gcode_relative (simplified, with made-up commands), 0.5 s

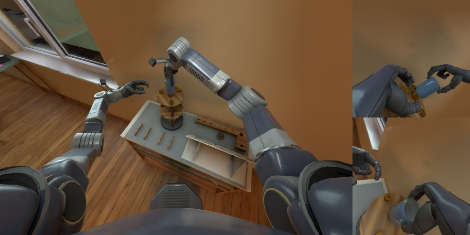R 655 26 421, 0 0 -100, 96 28 0, 50, tips 14 12 124, 24 77 125, 6 78 125, -10 43 55, -22 42 51. L 639 171 379, -21 -98 0, -98 21 0, 44, tips 14 -17 124, 24 -76 125, 6 -76 126, -10 -41 66, -21 -39 59. Base. Head -1 55. Camera 108 0 841, 57 -1 -82, -2 -100 0

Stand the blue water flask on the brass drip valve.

T1 G91 G1 X0.3 Y-0.2 Z-8.2 A0.0 B0.0 C0.0 S35.4
T2 G91 G1 X0.0 Y0.0 Z0.0 A0.0 B0.0 C0.0 S43.7
